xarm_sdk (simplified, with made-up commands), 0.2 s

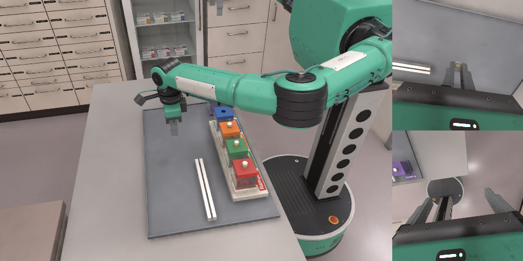R 416 -268 316, 0 0 -100, 0 -100 0, 110. L 662 172 95, 0 0 -100, -2 -100 0, 13. Base. Camera 709 896 716, -12 -74 -66, -98 19 -3
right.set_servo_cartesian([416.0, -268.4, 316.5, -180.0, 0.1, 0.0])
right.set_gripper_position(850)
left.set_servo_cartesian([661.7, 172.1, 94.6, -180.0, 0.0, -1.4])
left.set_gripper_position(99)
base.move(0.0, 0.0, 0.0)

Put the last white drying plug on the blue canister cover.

right.set_servo_cartesian([416.1, -268.6, 316.4, -180.0, 0.1, 0.0])
left.set_servo_cartesian([630.0, 163.6, 131.7, -179.9, 0.2, -1.4])
left.set_gripper_position(61)
base.move(0.0, -0.1, 0.0)
